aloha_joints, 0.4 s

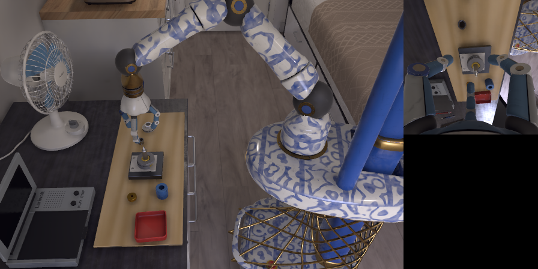R joints 20 43 44 86 -33 63 -127, 577 74 143, 1 0 -100, -93 37 -1, 74, tips 0 -45 147, 39 22 147, -39 22 147. Torso joints 473. Base. Camera 211 856 911, 15 -71 -69, -98 -20 -1
[0.357, 0.757, 0.775, 1.506, -0.575, 1.105, -2.221, 0.52, 0.000, -0.045, 0.147, 0.039, 0.022, 0.147, -0.039, 0.022, 0.147, 0.473, 0.000, 0.000, 0.000]

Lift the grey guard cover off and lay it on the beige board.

[0.300, 0.746, 0.782, 1.570, -0.582, 1.065, -2.126, 0.52, 0.000, -0.045, 0.147, 0.040, 0.023, 0.147, -0.039, 0.023, 0.147, 0.473, 0.000, 0.000, 0.000]
